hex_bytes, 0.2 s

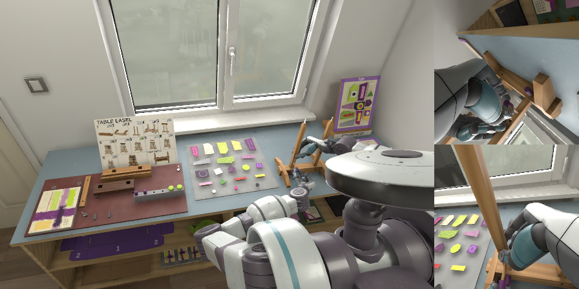R 454 965 1015, -64 76 -4, -7 -1 100, 12, tips 24 41 153, 33 73 155, 6 72 154. L 454 1023 940, -15 1 99, -90 -41 -13, 1, tips 21 -43 153, 24 -73 155, 9 -56 79. Base. Camera 1112, 1 67 75, 100 -2 0

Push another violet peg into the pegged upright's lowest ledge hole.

800800800800800800FFF8008008008008008008008008008038047C2800800800FFF800800800800800800800800800800800800
